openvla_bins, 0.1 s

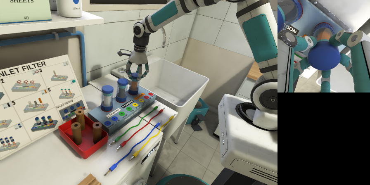R -17 -93 907, -14 81 57, 82 -23 53, 48, tips 0 -32 145, 30 -13 145, 22 23 145, -14 28 145, -31 -6 145. Base. Camera 599, 14 -81 -57

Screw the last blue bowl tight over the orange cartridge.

128 128 128 128 128 128 54 128 117 134 142 119 138 140 138 138 123 143 138 112 129 138 128 128 128
